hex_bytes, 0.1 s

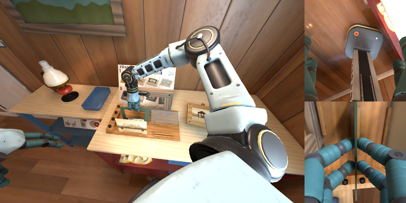R -103 479 396, -1 100 -9, -11 -9 -99, 0, tips 19 -8 131, 19 9 131, -19 9 131, -19 -7 131. L -372 350 91, 0 100 0, 66 0 75, 112, tips 19 66 131, 19 -66 131, -19 -66 131, -19 66 131. Base. Head -36 46. Camera 618, 0 73 69, 100 0 0

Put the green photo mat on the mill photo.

83984473D800800800FFF80082E7E28007B87D78007B97CB8008527CD800800800800800800000800800800800800800800800800800800800800800800800800
